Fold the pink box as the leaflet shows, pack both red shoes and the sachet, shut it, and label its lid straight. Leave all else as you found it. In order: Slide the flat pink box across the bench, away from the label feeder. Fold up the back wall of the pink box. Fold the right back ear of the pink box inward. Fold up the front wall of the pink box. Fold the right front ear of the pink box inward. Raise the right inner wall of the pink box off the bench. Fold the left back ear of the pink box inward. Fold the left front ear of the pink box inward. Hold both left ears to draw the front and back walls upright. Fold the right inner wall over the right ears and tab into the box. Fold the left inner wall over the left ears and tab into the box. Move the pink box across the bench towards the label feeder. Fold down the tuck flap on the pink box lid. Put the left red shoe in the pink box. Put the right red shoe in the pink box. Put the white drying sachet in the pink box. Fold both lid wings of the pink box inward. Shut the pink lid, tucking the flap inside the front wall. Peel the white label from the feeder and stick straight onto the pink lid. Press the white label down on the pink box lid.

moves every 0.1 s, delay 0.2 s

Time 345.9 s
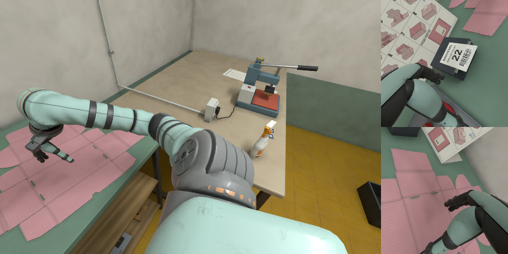C542 R410607326521598497403521515081t513490603i518589604m503590605e487588347 L351607219514598485565479427080t513510603i518411604m503410605e420593189 E425540

B510445473
B509450476
B508456480
B507464483
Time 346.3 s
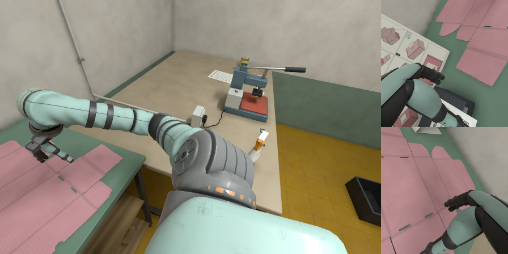C542 R410607325521598497403521515081t513490603i518589604m503590605e487588346 L351607219514598484565479427080t513510603i518411604m503410605e420593188 E425540

B505472487
B504480491
B502489495
hold
